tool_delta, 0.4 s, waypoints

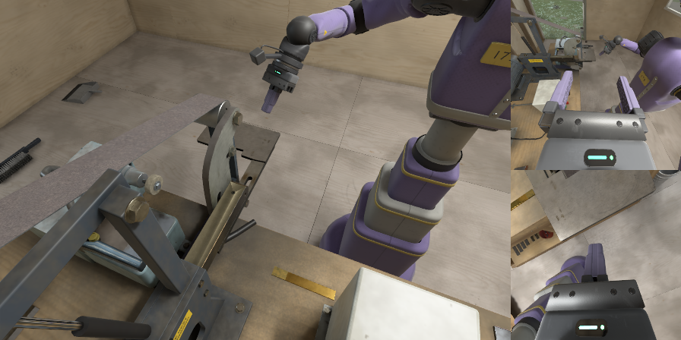R 18 442 550, -42 79 -44, -72 0 69, 0. L 474 101 186, -84 15 53, 54 4 84, 68. Camera 649, -2 78 63, 100 3 0

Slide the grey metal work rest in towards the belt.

R499492531500500500501 L500500500500500500500
